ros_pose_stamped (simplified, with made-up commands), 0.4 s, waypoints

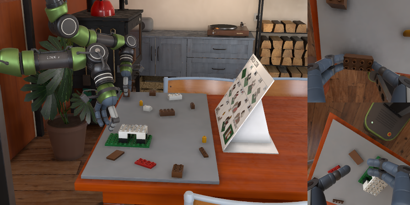R 429 -160 113, -1 0 -100, -58 82 0, 34, tips 0 -26 130, 12 25 131, -12 25 130. L 399 457 42, 0 2 -100, 6 -100 -2, 57, tips 0 36 137, 12 -39 139, -12 -39 139. Base. Camera 676 -1327 610, -8 94 -33, 100 8 0
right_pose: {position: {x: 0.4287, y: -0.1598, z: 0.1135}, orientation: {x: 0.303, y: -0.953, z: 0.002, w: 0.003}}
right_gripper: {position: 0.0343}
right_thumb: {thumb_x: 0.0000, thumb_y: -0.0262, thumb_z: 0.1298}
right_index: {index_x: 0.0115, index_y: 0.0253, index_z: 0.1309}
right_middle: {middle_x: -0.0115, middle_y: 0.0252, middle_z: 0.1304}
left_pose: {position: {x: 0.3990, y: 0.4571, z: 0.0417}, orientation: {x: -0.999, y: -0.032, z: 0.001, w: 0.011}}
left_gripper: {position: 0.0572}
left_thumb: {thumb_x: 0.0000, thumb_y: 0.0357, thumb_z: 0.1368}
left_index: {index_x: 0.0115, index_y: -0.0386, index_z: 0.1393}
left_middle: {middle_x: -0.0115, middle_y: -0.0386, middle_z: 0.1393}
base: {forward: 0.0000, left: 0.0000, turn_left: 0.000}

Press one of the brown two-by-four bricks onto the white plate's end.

right_pose: {position: {x: 0.4286, y: -0.1601, z: 0.1134}, orientation: {x: 0.303, y: -0.953, z: 0.001, w: 0.003}}
right_gripper: {position: 0.0346}
right_thumb: {thumb_x: 0.0000, thumb_y: -0.0264, thumb_z: 0.1299}
right_index: {index_x: 0.0115, index_y: 0.0255, index_z: 0.1310}
right_middle: {middle_x: -0.0115, middle_y: 0.0248, middle_z: 0.1299}
left_pose: {position: {x: 0.4289, y: 0.3403, z: 0.0628}, orientation: {x: -1.000, y: -0.020, z: -0.002, w: 0.010}}
left_gripper: {position: 0.0425}
left_thumb: {thumb_x: 0.0000, thumb_y: 0.0098, thumb_z: 0.1272}
left_index: {index_x: 0.0115, index_y: -0.0151, index_z: 0.1330}
left_middle: {middle_x: -0.0115, middle_y: -0.0151, middle_z: 0.1328}
base: {forward: 0.0000, left: -0.0001, turn_left: 0.000}
